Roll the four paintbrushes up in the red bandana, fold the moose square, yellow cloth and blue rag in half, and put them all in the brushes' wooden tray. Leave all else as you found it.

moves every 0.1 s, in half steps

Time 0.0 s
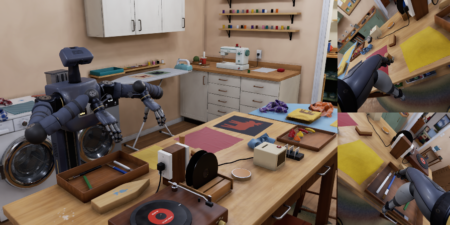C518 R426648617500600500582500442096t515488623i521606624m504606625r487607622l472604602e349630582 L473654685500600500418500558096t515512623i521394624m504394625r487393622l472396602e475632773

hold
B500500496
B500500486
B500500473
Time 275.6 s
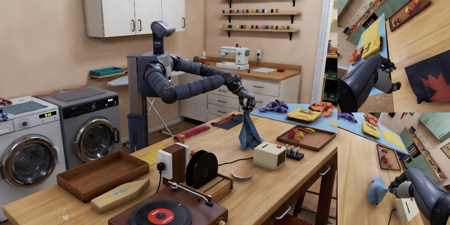C518 R602632663509600502598491517000t514541625i521548625m506548626r487547622l472549609e498603643 L636668797500600500415500553041t515481625i521425625m504425625r487425621l473423609e564614874

R536500544500492500500 L500500498 B500500476
R538500544500492500500 L500500500 B500500477
R538500546500490500500 B500500477
R538500544500490500500 B500500477
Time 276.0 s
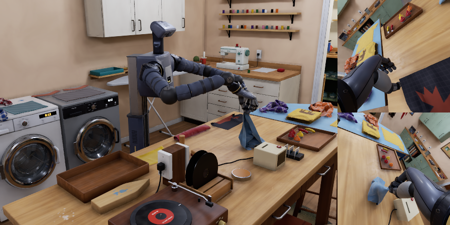C518 R602632664508600502598491517000t514541625i521548625m506548626r487547622l472549609e498604645 L637668785500600500419500559041t515481625i521425625m504425625r487425621l473423609e571614867

R536500542500492498500 L500500502 B500500478
R536500542500492498500 L500500504 B500500479
R534500542500492500500 B500500480
R534498540498492500500 L500500504 B500500481
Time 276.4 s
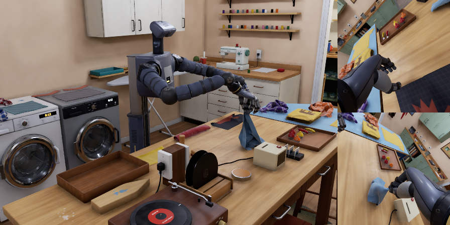C518 R602632664509600502598491517000t514541625i521548625m506548626r487547622l472549609e498605647 L637668774500600500423500564041t515481625i521425625m504425625r487425621l473423609e577614860

R532498538498492500500 L500500506 B500500482
R530498538500492500500e533492516 L500498506500498500500 B500500483
R528500534500492500500 L500498506 B500500484
R526500531500494498500 L500500506 B500500485
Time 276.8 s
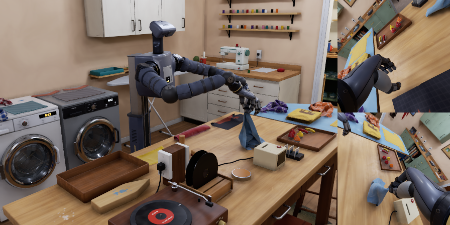C518 R603632665508600501598492519000t514541625i521548625m506548626r487547622l472549609e499604649 L636668767500600500426500567041t515481625i521425625m504425625r487425621l473423609e580614855

R524500529500494498500 L500500508 B500500487
R523498527500494500500 L500500508500498500500 B500500489
R521500527500496500500 L499500510 B500500491
R517500523500496500500 L501500510500498500500 B500500492
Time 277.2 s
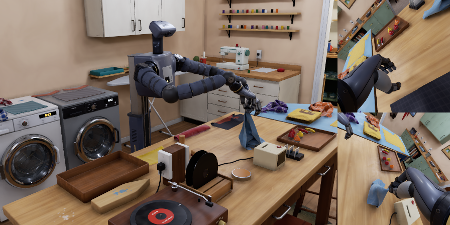C518 R604632667509600501598491519000t514541625i521548625m506548626r487547622l472549609e500604651 L636668764500600500427500569041t515481625i521425625m504425625r487425621l473423609e583614852

R513500519500496500500 L502498508 B500500494
R511500515 L500498508 B500500496
R509500511500498500500 L500500508500498500500 B500500498
R508498508 L501500510
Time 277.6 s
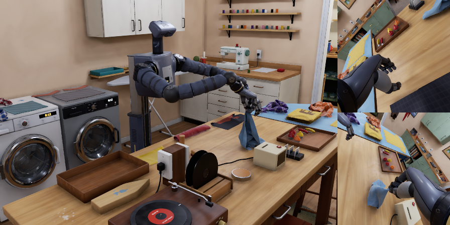C518 R605632668509600501598491520000t514541625i521548625m506548626r487547622l472549609e501604653 L636668763500600500427500569041t515481625i521425625m504425625r487425621l473423609e583613852

R506498508500498500500 L502500508
R504500506 L500500506
R502500504 L500500504
hold
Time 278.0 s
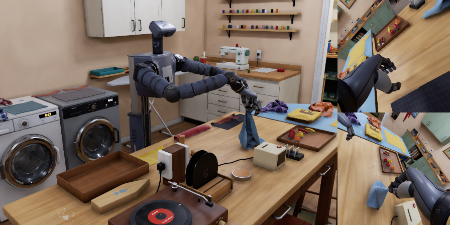C518 R606632670508600502597491521000t514541625i521548625m506548626r487547622l472549609e502604653 L636668765500600500427500568041t515481625i521425625m504425625r487425621l473423609e583613853

hold
R494496500500504498500 L496496498498500500500
R488490497500508496500 L492492496496500502500
R480484495502512492500 L486486493494500504500
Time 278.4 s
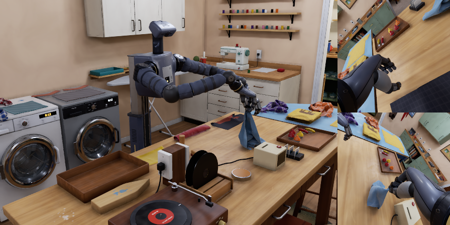C518 R605631669511599501598489517000t514541625i521548625m506548626r487547622l472549609e501604652 L635667764499600498427500568041t515481625i521425625m504425625r487425621l473423609e582613854

R474478495503516490500 L483484489492500504500
R466474494501520488500 L479480487490500503500
R462470494501522486500 L475478485486500505500
R460466494501524484500 L473478482484502507500
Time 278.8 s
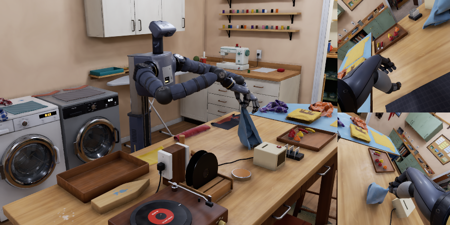C518 R598624668521598500598479502000t514541625i521548625m506548626r487547622l472549609e491605647 L630663760495599489427504568041t515481625i521425625m504425625r487425621l473423609e582613856

R458462496501526484500 L471478480483502509500
R456462498499528482500 L473480479483502509500
R458462500499528482500 L473482477483502509500
R458460502497526484500 L475484477481500509500
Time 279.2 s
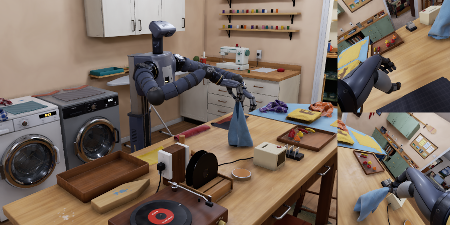C518 R589616667534594493592466482000t515541625i521548625m506547625r487547622l472549609e481605643 L624658755488596476428508569041t515481625i521425625m504425625r487425621l473423609e581613857

R458460502497526484500 L475486477481500509500
R460460502497526484500 L475486475481502511500
R460462504495524486500 L475488475481504511500
R462462506495524486500 L475490477481504511500
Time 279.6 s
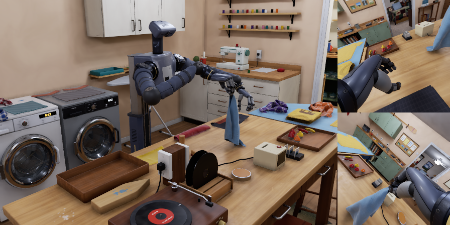C518 R580607667543589483582454466000t515541625i521548625m506547625r487547622l472549609e476604642 L618655749480591463428513568041t515481625i521425625m504425625r487425621l473423609e580615858

R464464504495522488500 L477492479481502509500
R470468504495518490500e502488500 L481494481483502509500
R474474507494516492500e506488500 L483494483485502509500
R478480507494514494500e508492500 L487496485488502507500
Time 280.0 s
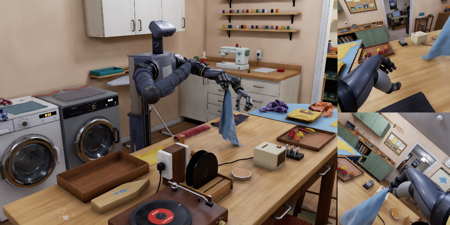C518 R573600668547584473573446458000t515541625i521548625m506546625r487547622l472549609e475602642 L613653744474584453428516568041t515481625i521425625m504425625r487425621l473423609e579617858

R482482505496510494500e508494502 L489498487490502505500
R488484503496508496500e504494498 L492498492494502504500
R490490501498506498500 L492500494496500504500
L496500496496500502500
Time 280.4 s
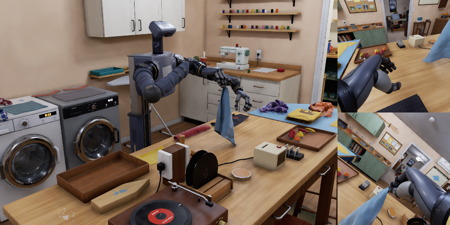C518 R571597668548582469569443455000t515541625i521548625m506546625r487547622l472549609e476601642 L612653742471581449428517567041t515481625i521425625m504425625r487425621l473423609e578619858

R498498500
R500498500
hold
hold
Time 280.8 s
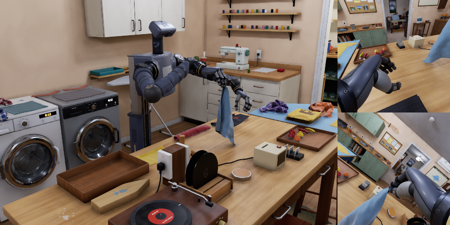C518 R571597668548582469569443455000t515541625i521548625m506546625r487547622l472549609e476601642 L612653742471581448428518567041t515481625i521425625m504425625r487425621l473423609e578619858

hold
hold
hold
hold
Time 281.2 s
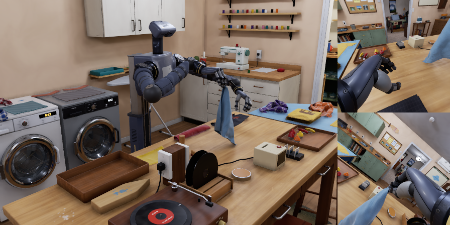C518 R571597668548582469569443455000t515541625i521548625m506546625r487547622l472549609e476601642 L612653742471581448428518568041t515481625i521425625m504425625r487425621l473423609e578619858

hold
hold
hold
hold
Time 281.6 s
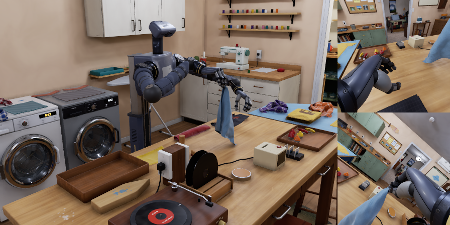C518 R571597668548582469569443455000t515541625i521548625m506546625r487547622l472549609e476601642 L612653742471581448428518568041t515481625i521425625m504425625r487425621l473423609e578619858

hold
hold
hold
hold
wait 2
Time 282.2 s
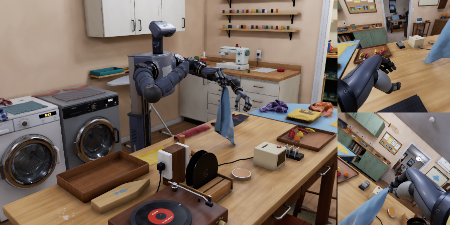C518 R571597668548582469569443455000t515541625i521548625m506546625r487547622l472549609e476601642 L612653742471581448428518568041t515481625i521425625m504425625r487425621l473423609e578619858

R500492500e500494500 L500492500e502484500
R500478500e500480500 L500476500e502470500
R500462502e500464500 L500460500e500460500
R498452502e502456500 L498452502e500456500
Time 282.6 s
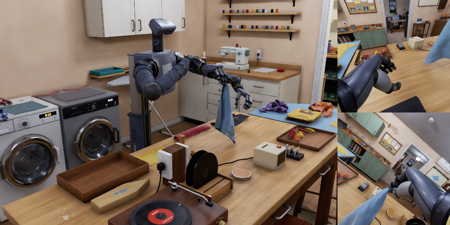C518 R571593668548582469569443455000t515541625i521548625m506546625r487547622l472549609e477597642 L612649742471581448428517567041t515481625i521425625m504425625r487425621l473423609e578614858

R498446500e502452500 L498448502e502454500
R500452500e502456500 L498454500e502458500
R500462500e500462500 L500460500e500462500
R500470500e498466500 L500470500e500464498
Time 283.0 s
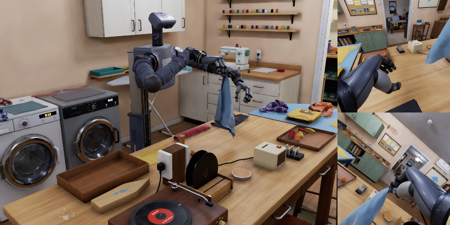C518 R571582668548582469569443455000t515541625i521548625m506546625r487547622l472549609e477587642 L612639742471581448428518567041t515481625i521425625m504425625r487425621l473423609e578604858

R500484500e496476500 L500484500e498474498
R500496500498500498500
hold
hold
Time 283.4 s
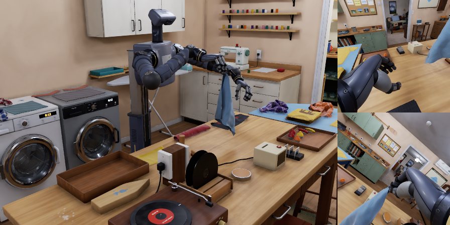C518 R571580668548582468568442455000t515541625i521548625m506546625r487547622l472549609e476584642 L612636742471581448428517568041t515481625i521425625m504425625r487425621l473423609e578601858

hold
hold
hold
hold
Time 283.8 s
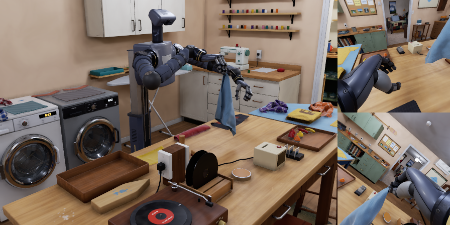C518 R571579668548582468568442455000t515541625i521548625m506546625r487547622l472549609e476584642 L612636742471581448428518568041t515481625i521425625m504425625r487425621l473423609e578601858

hold
hold
hold
hold
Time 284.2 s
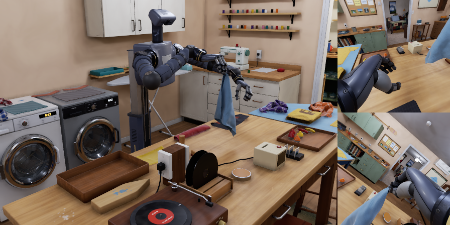C518 R571579668548582468568442455000t515541625i521548625m506546625r487547622l472549609e476584642 L612636742471581448428518568041t515481625i521425625m504425625r487425621l473423609e578601858

hold
hold
R498500500500496500500 L498500498
R494500500500492500500 L496500494500500502500
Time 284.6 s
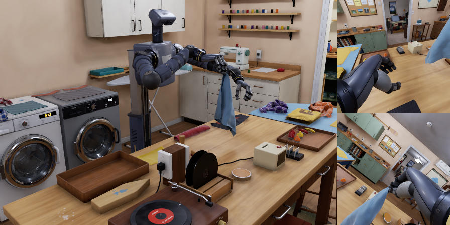C518 R571579668549582469569442457000t515541625i521548625m506546625r487547622l472549609e475584641 L612636742471580448428517567041t515481625i521425625m504425625r487425621l473423609e578601858

R492498500502486500500 L493500490498500504500
R490498497502482500500 L491500487498502504500
R488500497500476500500 L489502483498502506500
R488500497500472500500 L487502481496500506500
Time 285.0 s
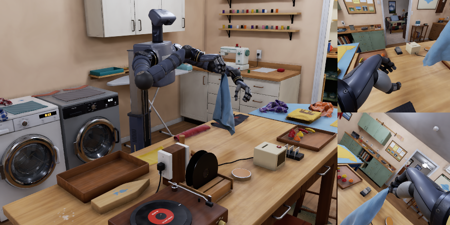C518 R569579668553582478576443468000t515541625i521548625m506547625r487547622l472549609e467583640 L609636738467578447428516568041t515481625i521425625m504425625r487425621l473423609e579602856

R486500499500470500500 L487502479496500506500
R486498499500468500500 L487502479496502508500
R486500497500466500500 L487502479496502508500
R486500497502468500500 L485502479496502508500
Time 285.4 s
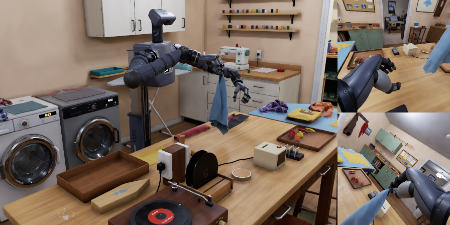C518 R566580668556582491581443488000t514541625i521548625m506547625r487547622l472549609e453581639 L606636734462574445428514568041t515481625i521425625m504425625r487425621l473423609e579604853

R486500499502468500500 L485502479496500508500
R488500499500466500500 L487502479496500508500
R488500499500468498500 L485502477494502508500
R488500501500468498500 L485502479494502508500
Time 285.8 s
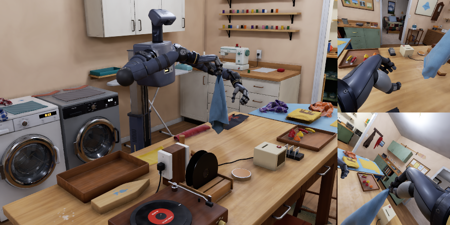C518 R563580669557582505582443507000t514542625i521547625m506548626r487547622l472549609e444578640 L603637729457570442428513568041t515481625i521425625m504425625r487425621l473423609e579607849

R488500501500468500500 L487502479496500508500
R488498499500468500500 L487502479496500508500
R490500499500466500500 L485502479496502508500
R490500501500466500500 L485500477496502508500
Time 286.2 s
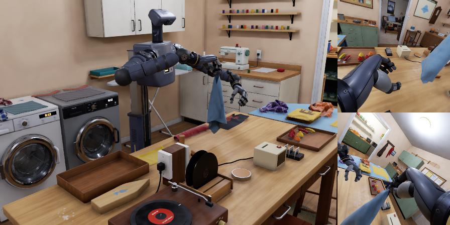C518 R560580669554582519577443527000t514542625i521547625m506548626r487547622l472549609e442578641 L599637724453565440428511569041t515481625i521425625m504425625r487425621l473423609e579610846

R490500503502466500500 L487500477495500510500
R490500503500466500500 L487500479495500510500
R490500503500466500500e520512497 L485500479496500508500
R490498503500468500500e524510497 L485500479496500508500
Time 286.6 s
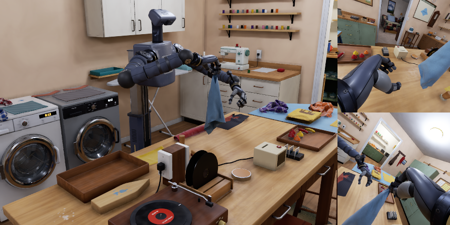C518 R558580670547582532568443545000t514542624i521547625m506549626r487547622l472549609e445581640 L596637719449559438427508568041t515481625i521425625m504425625r487425621l473423609e579612842

R490498503500468500500e528514498 L485502479496502508500
R490500503500466500500e534516498 L485502479496502508500
R490500503500466500500e538514498 L485502479495500510500
R490498503500468500500 L485502479493500510500
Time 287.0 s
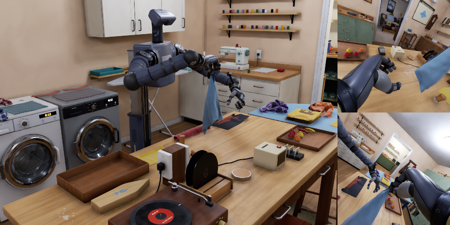C518 R555579671538582543554442561000t513542624i521547625m506549627r487547622l472549609e453584640 L593637714444553437427506569041t515481625i521425625m504425625r487425621l473423609e579615838

R492498506500468500500t506535481 L485500479493500510500e499506484
R492500506500468500500 L485500479496500508500
R492502504500468500500 L487500479496500508500
R492500504500468500500 L485502479495500510500
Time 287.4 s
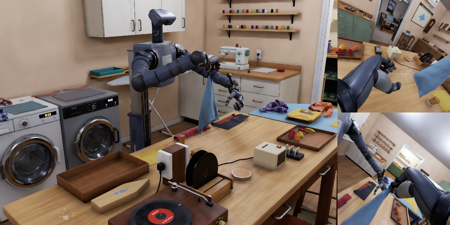C518 R553579672527581552538442572000t513542624i521547625m506549627r487547622l472549609e462586640 L589637709441547435427503569041t515481625i521425625m504425625r487425621l473423609e578617835

R492498506500468502500 L485502479495500510500
R492500506500470502500 L485502481496500508500
R494500506500474500500 L487500483496500506500
R494500506498478500500 L491500485498500506500
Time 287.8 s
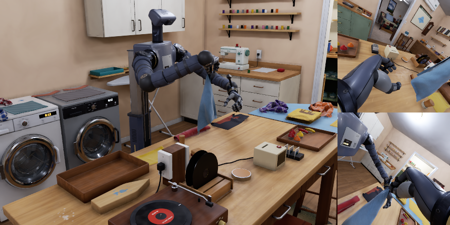C518 R551579673515581556522442579000t513542624i521547625m506549627r487547622l472549609e472587641 L586637705438541433427501569041t515481625i521425625m504425625r487425621l473423609e577619831

R494500506498482500500 L491500487498500506500
R496500504500484500500 L492500492498500504500
R498500502500488500500 L494500494498500504500
R498498502500492500500 L496500496
